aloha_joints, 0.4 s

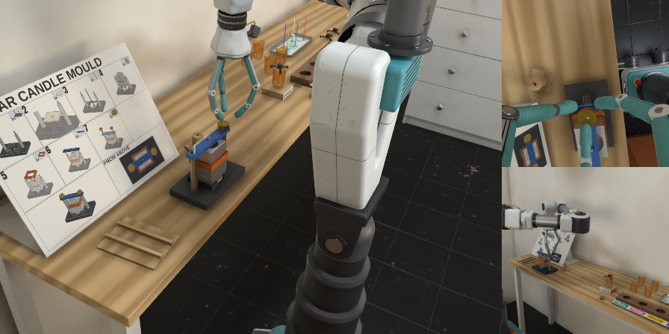R joints 87 56 -77 128 -88 98 110, 358 -161 160, 1 0 -100, -78 62 -1, 28, tips 0 -18 199, 20 8 200, -18 11 200. Torso joints 329. Base. Camera -131 678 718, 36 -72 -59, -87 -49 6
[1.526, 0.976, -1.348, 2.237, -1.538, 1.714, 1.928, 0.16, 0.000, -0.018, 0.199, 0.020, 0.008, 0.200, -0.018, 0.011, 0.200, 0.329, 0.000, 0.000, 0.000]

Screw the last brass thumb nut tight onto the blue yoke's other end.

[1.452, 1.320, -1.319, 2.253, -1.556, 1.661, 1.450, 0.23, 0.000, -0.026, 0.199, 0.023, 0.013, 0.200, -0.023, 0.013, 0.200, 0.329, 0.000, 0.000, 0.000]
